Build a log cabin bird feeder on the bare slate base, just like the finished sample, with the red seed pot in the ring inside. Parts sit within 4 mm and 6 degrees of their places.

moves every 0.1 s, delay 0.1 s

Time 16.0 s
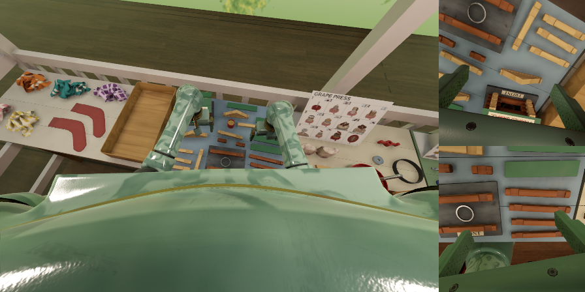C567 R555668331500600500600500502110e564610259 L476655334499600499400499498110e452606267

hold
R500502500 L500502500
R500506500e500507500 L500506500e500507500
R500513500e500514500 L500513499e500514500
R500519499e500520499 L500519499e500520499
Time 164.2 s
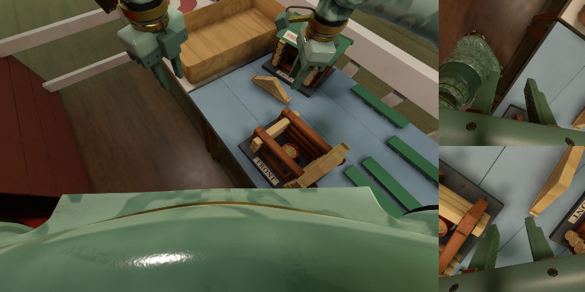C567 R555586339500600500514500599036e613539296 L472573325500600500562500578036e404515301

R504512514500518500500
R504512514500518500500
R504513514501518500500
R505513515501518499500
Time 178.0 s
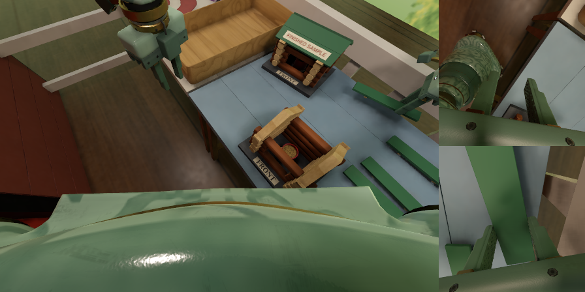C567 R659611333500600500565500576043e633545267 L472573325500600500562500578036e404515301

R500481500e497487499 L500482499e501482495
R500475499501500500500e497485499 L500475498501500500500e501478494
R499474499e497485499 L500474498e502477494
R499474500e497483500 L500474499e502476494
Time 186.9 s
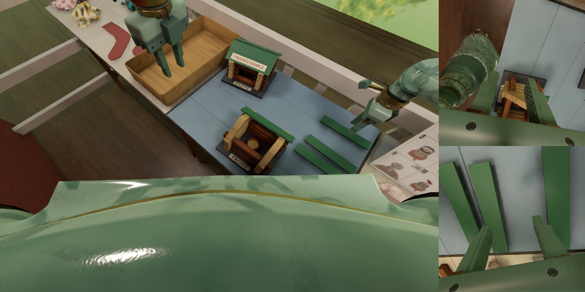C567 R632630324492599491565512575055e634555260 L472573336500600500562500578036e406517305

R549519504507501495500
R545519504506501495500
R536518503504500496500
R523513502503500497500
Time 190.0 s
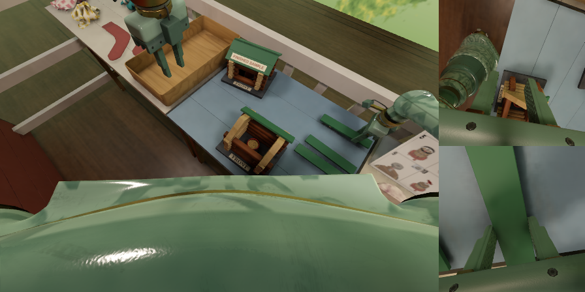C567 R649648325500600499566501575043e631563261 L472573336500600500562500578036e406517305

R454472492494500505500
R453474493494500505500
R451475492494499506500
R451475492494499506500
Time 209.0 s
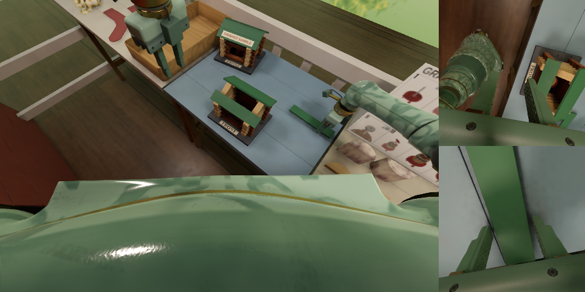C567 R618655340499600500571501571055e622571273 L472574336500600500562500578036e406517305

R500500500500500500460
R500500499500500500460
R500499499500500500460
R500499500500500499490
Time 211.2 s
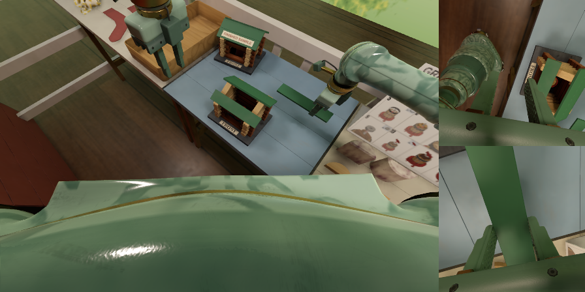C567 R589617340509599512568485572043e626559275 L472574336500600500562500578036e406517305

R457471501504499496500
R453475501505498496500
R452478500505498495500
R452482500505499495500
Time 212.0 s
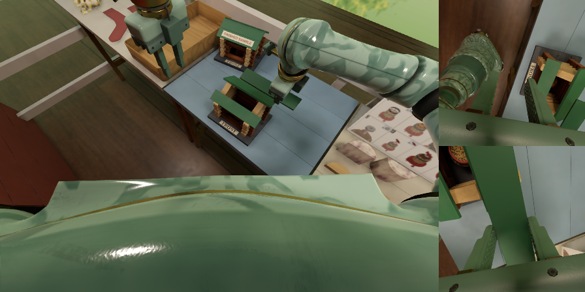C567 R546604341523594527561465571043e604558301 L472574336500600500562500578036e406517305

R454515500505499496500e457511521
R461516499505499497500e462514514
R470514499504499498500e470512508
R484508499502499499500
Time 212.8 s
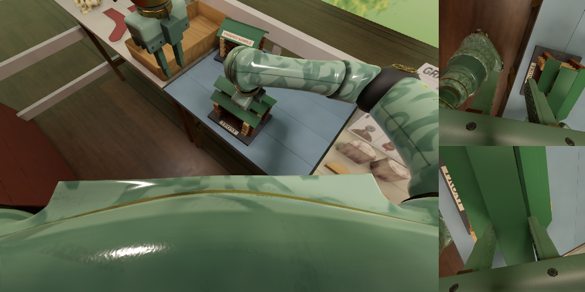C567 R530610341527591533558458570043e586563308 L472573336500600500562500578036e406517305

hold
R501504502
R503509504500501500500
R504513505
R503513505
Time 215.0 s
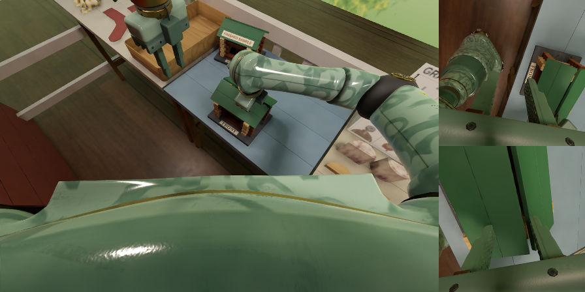C567 R534611342525592531559460570048e592563306 L472573336500600500562500578036e406517305

R545478498489500509540e545490479
R550481499488500510540
R551485500488500510540
R551488500488500509526
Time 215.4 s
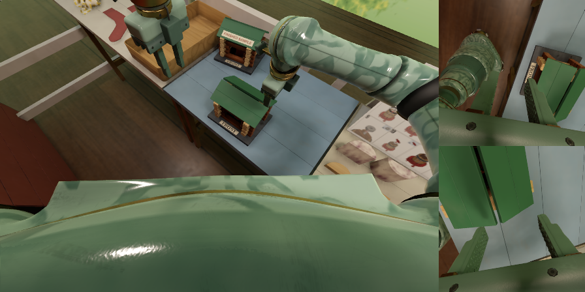C567 R556602342510598514564482575093e610558296 L472573336500600500562500578036e406517305

R546493499489500508500
R539496500491501507500
R526499500494501505500
R512500499497500502500
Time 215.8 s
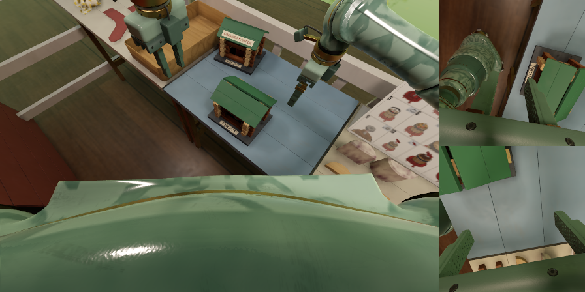C567 R571600342500600502565498576110e620555287 L472573336500600500562500578036e406517305

hold
R500499500
hold
hold
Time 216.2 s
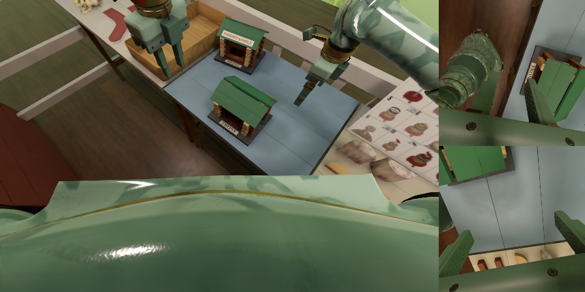C567 R573600342500600501565500576110e620555287 L472573336500600500562500578036e406517305

hold
hold
hold
hold
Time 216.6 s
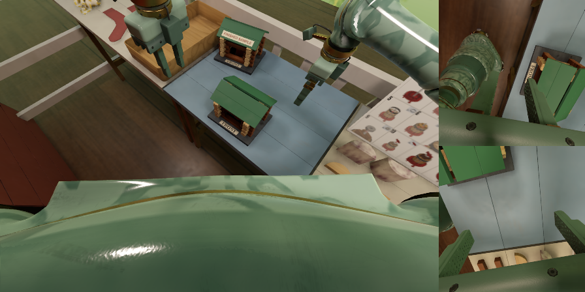C567 R573600342500600501565500576110e620555287 L472573336500600500562500578036e406517305

hold
hold
hold
hold
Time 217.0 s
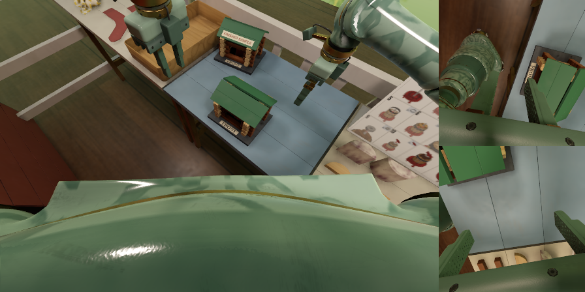C567 R573600342500600501565500576110e620555287 L472573336500600500562500578036e406517305

done
